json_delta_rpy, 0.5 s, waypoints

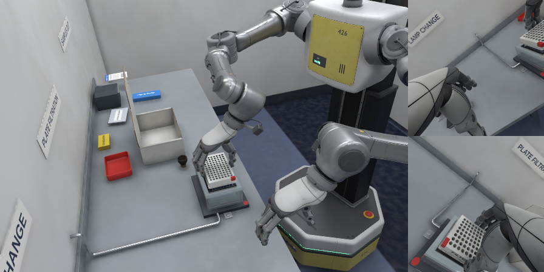R 711 102 111, 0 -1 -100, 95 -32 0, 75, tips 11 5 134, 25 96 136, 7 96 135, -11 97 131. L 710 392 132, 1 0 -100, -95 31 -1, 104, tips 9 11 133, 25 -111 135, 6 -113 135, -11 -114 131. Base. Camera 1092 748 769, -39 -72 -58, -85 53 -9

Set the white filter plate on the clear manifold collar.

{"right": {"position": {"x": 2.0, "y": 0.1, "z": -7.4}, "rotation": {"roll": 0.2, "pitch": -0.1, "yaw": 0.5}, "grip": 0.58, "thumb": {"thumb_x": 0.0, "thumb_y": 22.0, "thumb_z": -1.0}, "index": {"index_x": -0.8, "index_y": -11.1, "index_z": 0.0}, "middle": {"middle_x": -0.1, "middle_y": -7.1, "middle_z": -1.2}, "ring": {"ring_x": 0.0, "ring_y": -3.1, "ring_z": 0.1}}, "left": {"position": {"x": 0.1, "y": 0.5, "z": -0.2}, "thumb": {"thumb_x": -0.2, "thumb_y": 0.3, "thumb_z": 0.1}, "index": {"index_x": 0.1, "index_y": -1.2, "index_z": -0.3}, "middle": {"middle_x": 0.0, "middle_y": -0.2, "middle_z": 0.0}, "ring": {"ring_x": 0.0, "ring_y": -0.2, "ring_z": 0.0}}, "base": {"forward": 0.1, "left": -0.1, "turn_left": 0.0}}
